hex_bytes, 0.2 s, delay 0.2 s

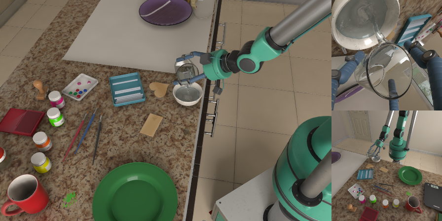R 51 759 804, -71 59 39, -47 2 -88, 94. Camera 864, -1 77 63, 100 2 0

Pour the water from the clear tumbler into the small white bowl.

8088188018107DC7746CB
